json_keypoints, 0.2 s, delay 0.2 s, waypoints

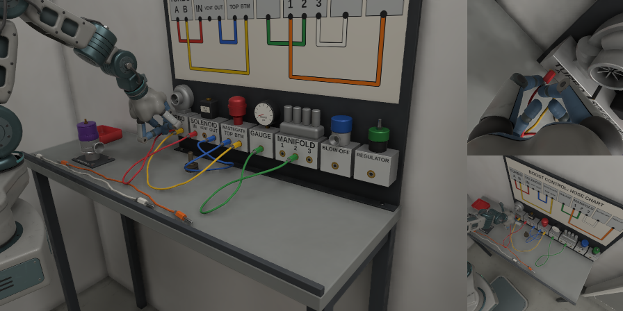R 590 231 89, 52 18 -84, 23 -97 -7, 19, tips 0 -18 160, -6 0 147, 0 20 124, -21 0 124. Base. Camera 61 -770 431, 57 74 -36, 78 -63 -5
{"arm": {"points": [528.0, 209.9, 189.1, 585.5, 250.4, 89.8, 594.4, 212.0, 87.2], "thumb": [0.0, -18.1, 160.1], "index": [-5.5, 0.0, 147.4], "middle": [0.0, 20.4, 124.0], "ring": [-20.7, 0.0, 124.4]}, "base": [0.0, 0.0, 0.000]}

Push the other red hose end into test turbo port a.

{"arm": {"points": [525.4, 208.9, 191.3, 582.8, 252.5, 92.6, 592.9, 207.1, 89.4], "thumb": [0.0, -27.3, 159.7], "index": [2.7, 0.0, 153.8], "middle": [0.0, 21.2, 124.7], "ring": [-20.5, 0.0, 123.9]}, "base": [-0.4, 0.0, 0.001]}
